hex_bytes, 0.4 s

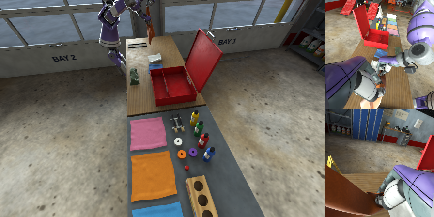R -167 581 1756, 12 96 26, 91 0 -41, 0, tips 13 42 123, 17 53 124, 7 45 62, -10 43 56. L -185 427 1886, -62 77 -15, -51 -25 83, 0, tips 16 -40 123, 18 -54 124, 6 -45 63, -10 -43 55. Base. Camera 1734, -1 76 64, 100 2 0

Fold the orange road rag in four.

800800800800800800FFF7FC7CF81E7F782E81C8007FF81A7FF8078188017F87F6800800800FF7800800800800800800800800800800800800800800800
